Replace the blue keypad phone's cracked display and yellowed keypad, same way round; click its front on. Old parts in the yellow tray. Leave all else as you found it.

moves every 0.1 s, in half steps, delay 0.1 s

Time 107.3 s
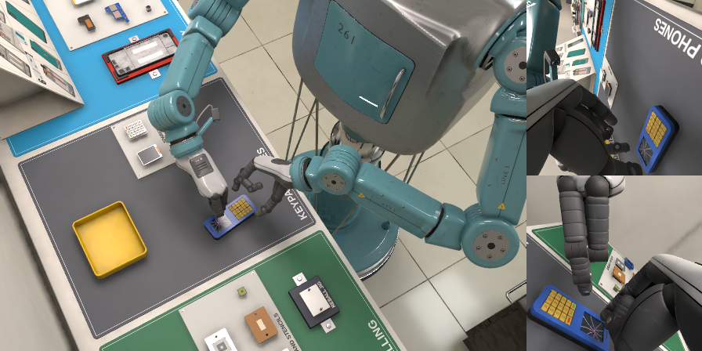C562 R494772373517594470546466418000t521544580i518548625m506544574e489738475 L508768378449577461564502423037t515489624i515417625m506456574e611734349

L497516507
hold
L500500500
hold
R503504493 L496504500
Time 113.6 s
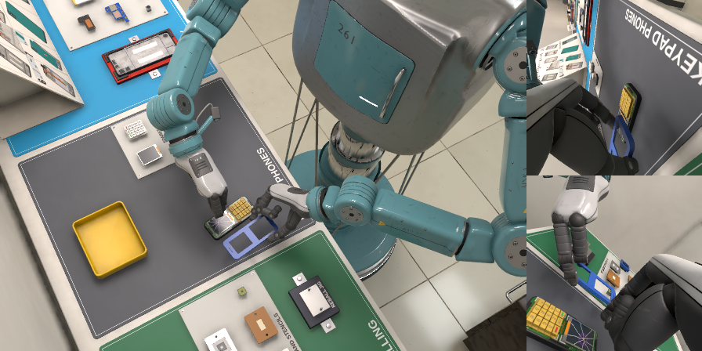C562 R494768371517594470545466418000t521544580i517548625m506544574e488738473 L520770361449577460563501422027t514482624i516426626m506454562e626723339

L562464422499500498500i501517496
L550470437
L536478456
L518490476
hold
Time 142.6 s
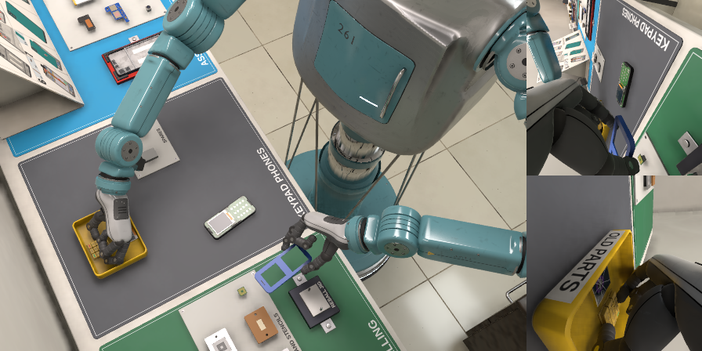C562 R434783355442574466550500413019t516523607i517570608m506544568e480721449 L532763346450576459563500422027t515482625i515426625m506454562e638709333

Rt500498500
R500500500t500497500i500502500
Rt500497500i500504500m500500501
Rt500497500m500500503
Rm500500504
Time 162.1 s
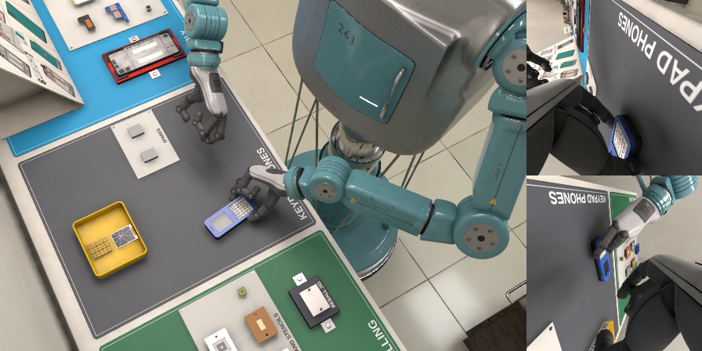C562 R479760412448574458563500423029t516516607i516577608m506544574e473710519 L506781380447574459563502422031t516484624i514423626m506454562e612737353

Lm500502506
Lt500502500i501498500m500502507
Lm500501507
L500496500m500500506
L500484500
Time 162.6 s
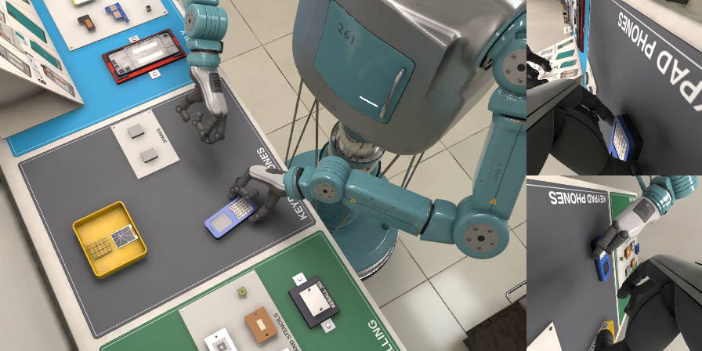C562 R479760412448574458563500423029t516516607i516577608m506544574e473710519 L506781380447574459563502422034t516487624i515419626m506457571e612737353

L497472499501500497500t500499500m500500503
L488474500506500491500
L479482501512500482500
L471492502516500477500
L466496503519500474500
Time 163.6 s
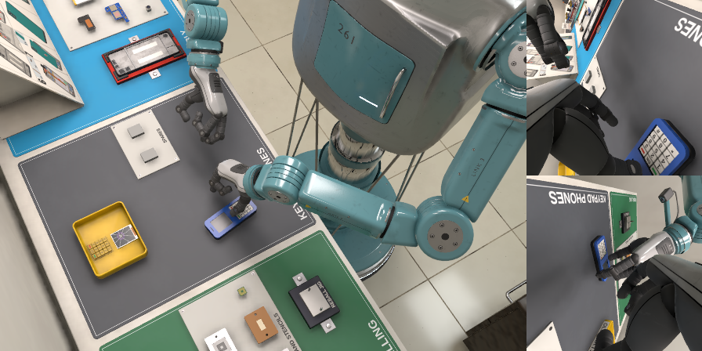C562 R479760412448574458563500423029t516516607i516577608m506544574e473710519 L495776381475595480563500423033t516487624i515419626m506457574e588728349

hold
L500500500
hold
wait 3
L500502500
hold
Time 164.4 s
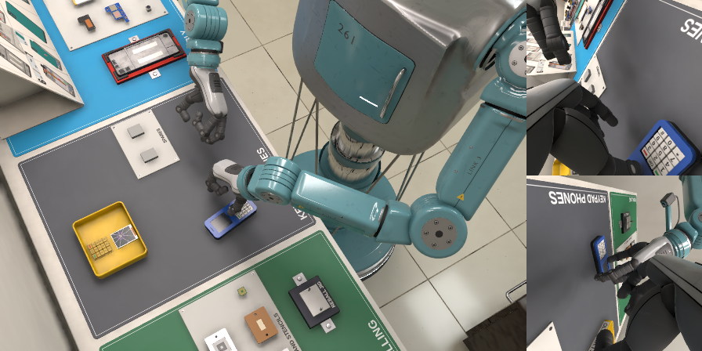C562 R479760412448574458563500423029t516516607i516577608m506544574e473710519 L495776381476595480564500423033t516487624i515419626m506457574e588727349

hold
hold
L500504500
L502508499
L503512501
L503514501
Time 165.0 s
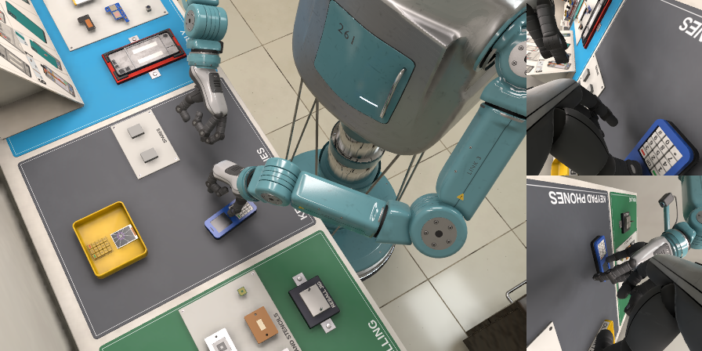C562 R479760412448574458563500423029t516516607i516577608m506544574e473710519 L495777381476595480564500423033t516487624i515419626m506457574e588728349

L501518502
L502522499
L502528499
L502532496
hold
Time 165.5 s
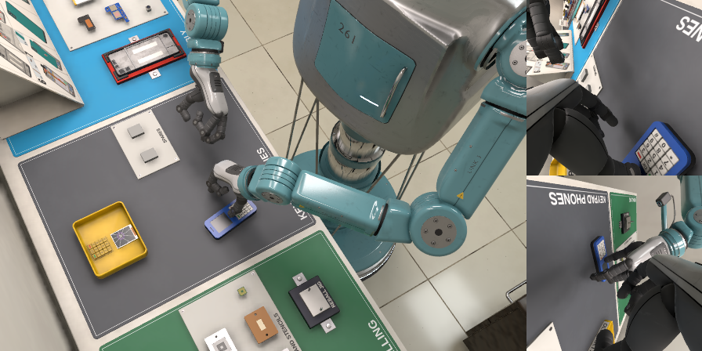C562 R479760412448574457563500423029t516516607i516577608m506544574e473710519 L495778382475595479564499423036t513489624i515419626m506457574e588728350

Lt504496501
L502530492504502500500t505495501
Lt506495501
Lt506494501
L502526492t507494501
L503508493t507493501
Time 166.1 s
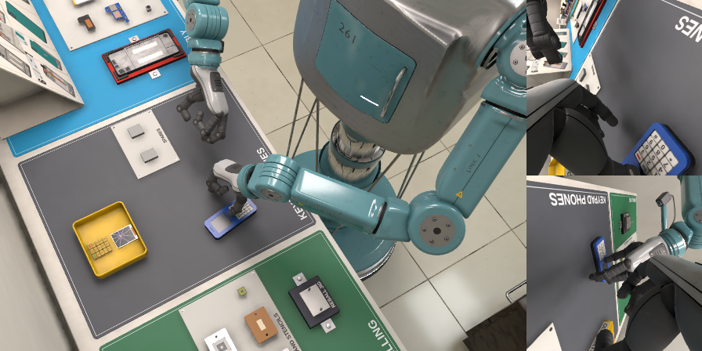C562 R479760412448574457563500423029t516516607i516577608m506544574e473710519 L495778382476595478564498423036t512489624i515419626m506457574e587728350

L505486492t507494501
L507462488505502504500
L513446480498502508500t501502500i500499500
L529454457491500515500t497504500
L545468433487500520500t497505500
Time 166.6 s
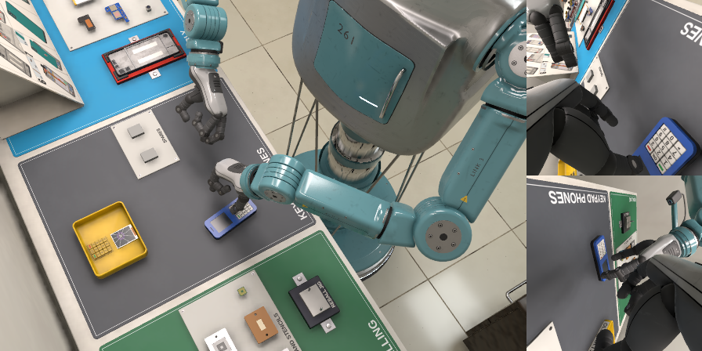C562 R479760412448574457563500423029t516516607i516577608m506544574e473710519 L497770379473594477563500422032t519485625i515419626m506457574e593726345

L553476420484502523500t497504500i500498500
L554478418482502524500
L552478419479500523500t499503500i500497500
L550478423481500522500t500503500
L541482438485500517500i500498500
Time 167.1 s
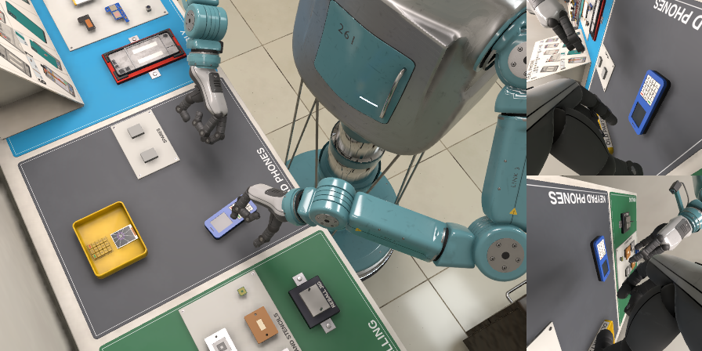C562 R479760412448574457563500423029t516516607i516577608m506544574e473710519 L511763357454581463563500422038t515490625i515416626m506457574e617720336

L528488455491500513500
L514496477494500506500
hold
hold
hold
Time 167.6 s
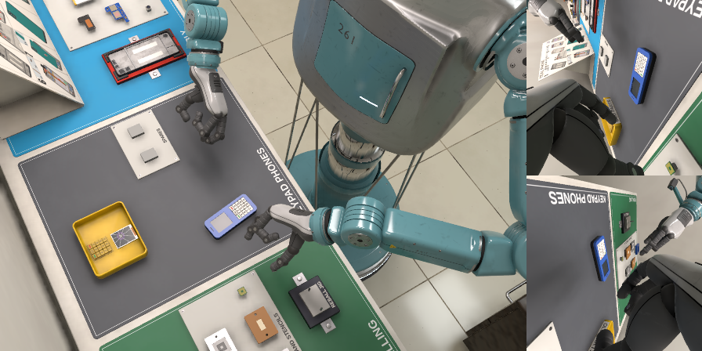C562 R479760412448574458563500423029t516516607i516577608m506544574e473710519 L516760349448574458563500422040t515491625i515415626m506457574e624718335

hold
hold
hold
hold
hold
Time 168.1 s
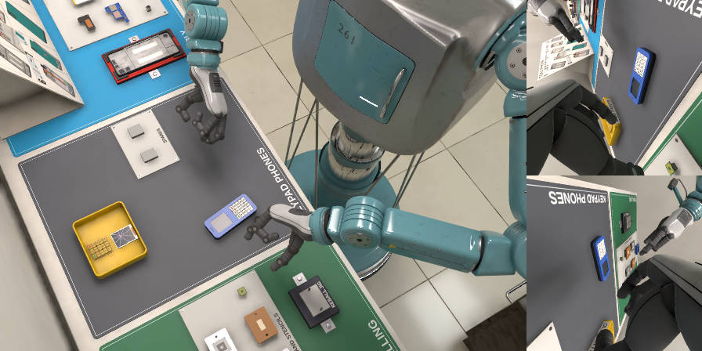C562 R479760412448574458563500423029t516516607i516577608m506544574e473710519 L515761349448575458563500422040t515491625i515415626m506457574e624718335

hold
hold
hold
hold
hold
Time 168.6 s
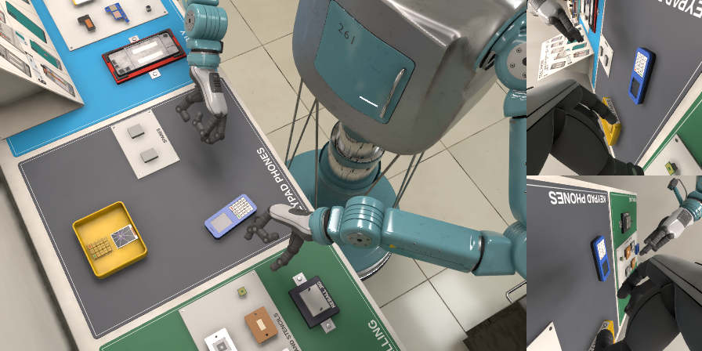C562 R479760412448574458563500423029t516516607i516577608m506544574e473710519 L515761349448575458563500422040t515491625i515415626m506457574e624718335

done
